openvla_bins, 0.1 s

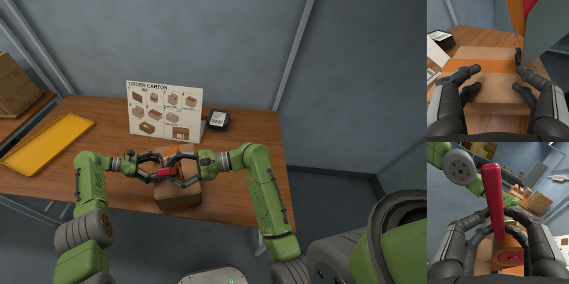R -130 89 553, -98 18 9, -16 -97 20, 15, tips 18 -16 146, 18 15 146, -18 17 146, -18 -14 146. L -224 109 771, 89 13 43, 19 75 -63, 60, tips 18 38 146, 18 -38 147, -18 -40 147, -18 36 146. Base. Camera 803, 0 -64 -77

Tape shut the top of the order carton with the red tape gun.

128 128 128 128 128 128 0 128 128 128 128 128 128 128 128 128 128 128 128 127 125 130 128 128 128 122 128 128 128 128 128 128 128 129 128 128 128 128 124 128 128
